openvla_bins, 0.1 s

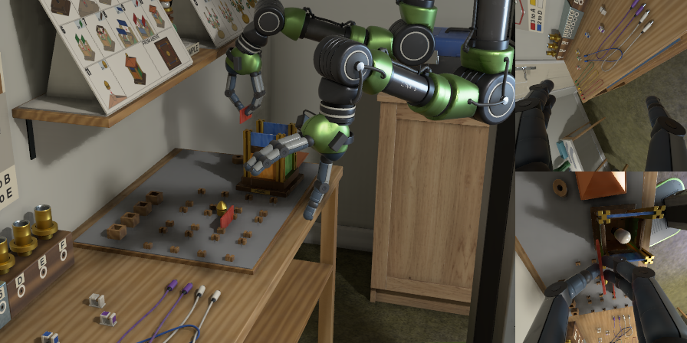R -29 -155 1943, 5 96 29, 93 6 -36, 0, tips 0 -8 145, 12 8 147, -12 9 146. L 43 30 1325, -63 78 -2, 64 54 55, 126, tips 0 75 145, 12 -74 147, -12 -74 147. Base. Camera 790, 0 -93 -37

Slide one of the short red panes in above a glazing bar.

132 129 132 127 129 128 0 128 128 128 128 128 128 128 128 128 128 128 128 128 128 128 255 128 128 128 128 128 128 128 128 128 128 128 128
